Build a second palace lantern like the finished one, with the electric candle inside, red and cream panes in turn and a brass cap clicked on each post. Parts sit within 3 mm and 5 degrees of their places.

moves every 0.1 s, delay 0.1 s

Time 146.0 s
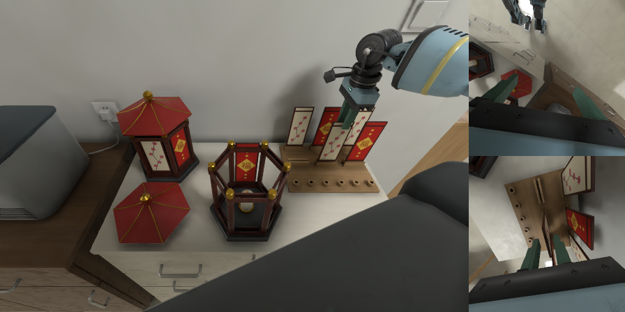C546 R584593375500600499499501600027e620537307 L428552258500600500408500461110e367521216 E477546

hold
hold
hold
hold
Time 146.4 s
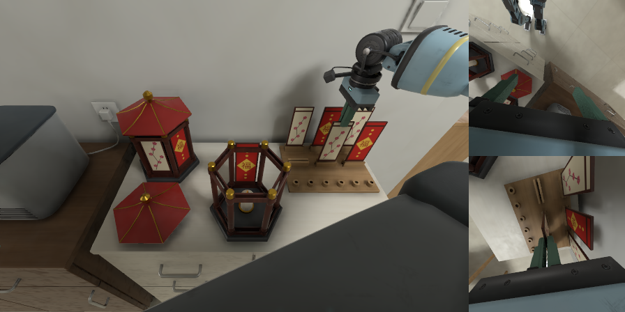C546 R584593375500600499499501600004e620537308 L428552258500600500408500461110e367521216 E477546

hold
R500498500
R500488500
R500477500
R499469500501498500500e499489500
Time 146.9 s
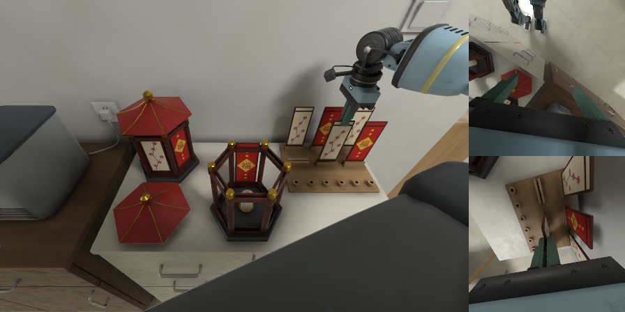C546 R584591375500600499499501600004e620537308 L428552258500600500408500461110e367521216 E477546

R498464499501495500500e498488501
R496458495500491500500e498487500
R493453490500489500500
R488454483500488500500
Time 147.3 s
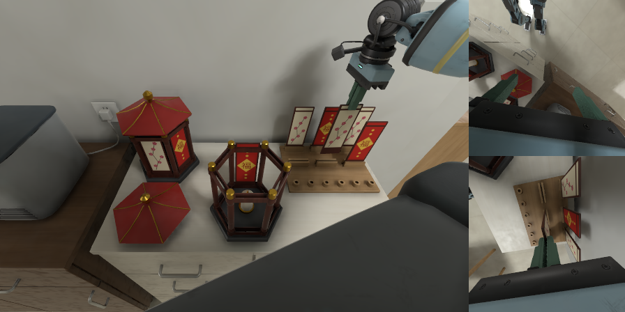C546 R583575374500600500491500600004e620532307 L428552258500600500408500461110e367521216 E477546

R483459477499488500500
R478465471499488500500
R475469468500489500500
R474473465500489500500
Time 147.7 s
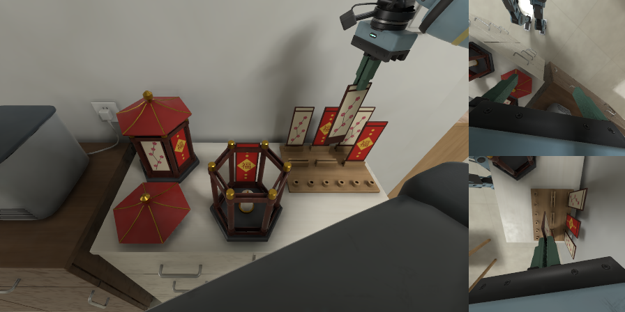C546 R576557364500600500473500596004e620527306 L428552258500600500408500461110e367521216 E477546

R473476464499489500500
R471477464499490500500e496487500
R469477466499490501500e494485501
R465479468499488501500e489484505
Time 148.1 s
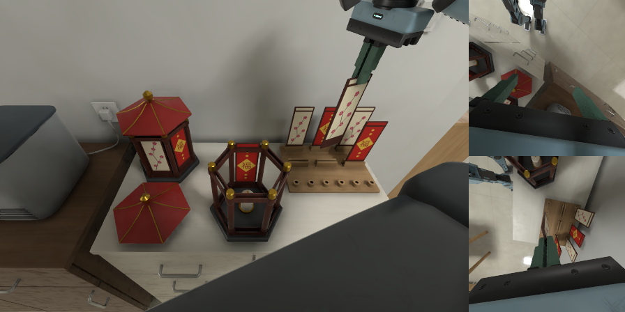C546 R564546349501600500458500591004e619523305 L428552258500600500408500461110e367521216 E477546

R460483472499488500500
R456486477500488500500e477478511
R452490483500487501500e473474511
R450495489500487501500e468476512
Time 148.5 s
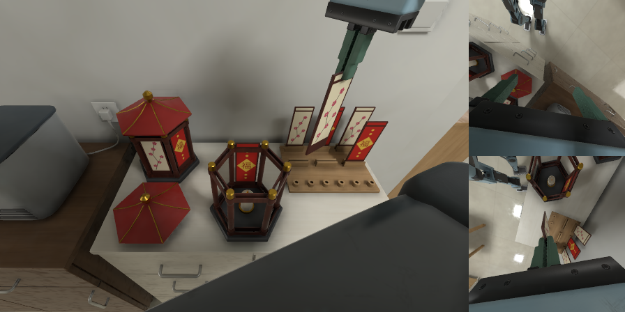C546 R548538336501600500442500581004e612515309 L428552258500600500408500461110e367521216 E477546

R449500495500487500500e463481515
R449502502500488500500
R450506506500489501500
R449508508500489501500
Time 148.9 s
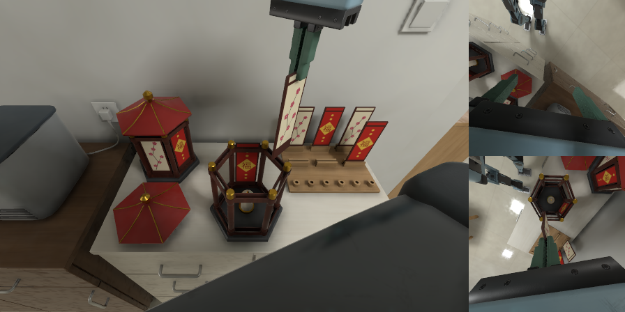C546 R526537333501600500427501568004e596506315 L428552258500600500408500461110e368521216 E477546

R450508509500490500500
R450508509500490500500e455496510
R453509508500490501500
R468511505501492501500
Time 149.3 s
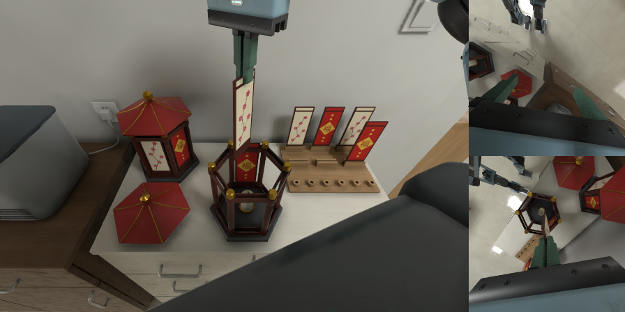C546 R503540337501600499417501556004e576504321 L428552258500600500408500461110e368521216 E477546

R484513503501495500500
R496508502
R500503501
R500500500
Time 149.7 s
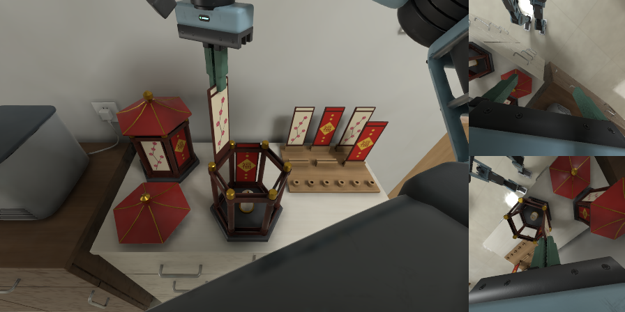C546 R494545338501600500413501549004e567506322 L428552258500600500408500461110e368521216 E477546

hold
hold
hold
hold
